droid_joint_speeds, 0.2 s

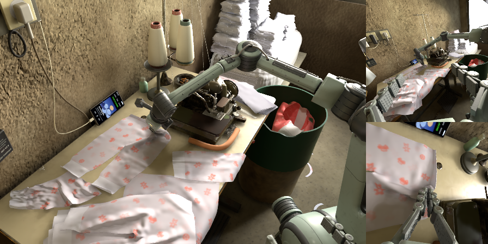R joints 105 49 -115 77 -109 90 81, 644 -482 786, 7 -55 -83, -81 -52 27, 2. L joints 31 42 2 116 -58 74 -39, 468 128 1018, 11 -99 -7, -99 -10 -6, 116. Torso joints 236. Camera 752 368 1536, -19 -74 -65, -97 24 1

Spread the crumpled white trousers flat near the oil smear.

[-0.02, 0.01, 0.01, 0.00, -0.01, -0.05, 0.03, 1.00, 0.00, 0.00, 0.00, 0.00, 0.00, 0.00, 0.00, 0.00, 0.000]
